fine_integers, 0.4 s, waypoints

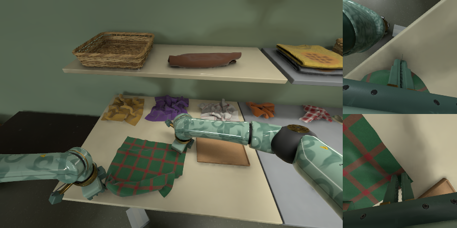R 470 -9 836, 18 1 -98, 88 -44 16, 8. L 265 291 839, 1 0 -100, 76 64 0, 2. Base. Head 6 46. Camera 135 8 1406, 69 7 -72, 10 -100 0
46976,-854,83565,25807,16101,2363,815,26485,29053,83924,13217,28428,32,225,0,0,0,981,7999

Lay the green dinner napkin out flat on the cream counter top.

50485,-1009,83034,25003,16802,2585,902,26620,27303,83887,12786,28622,47,505,-3,-1,0,985,8005
